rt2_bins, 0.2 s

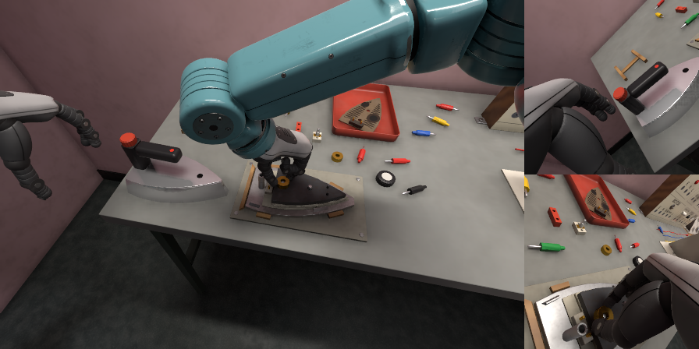R 489 -74 849, 0 1 -100, 26 -97 -1, 8, tips 16 31 124, 17 62 125, 6 45 63. L 480 245 938, 0 0 -100, -96 29 0, 84, tips 15 3 124, 24 -96 125, 7 -97 125. Base. Camera 215 -8 1201, 63 -7 -77, -10 -99 0

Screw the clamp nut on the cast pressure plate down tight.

0 128 128 128 128 128 113 255 128 128 128 128 128 128 128 128 128 128 128 128 128 128 128 32 128 128 128 128 128 128 128 128 128 128 128 128
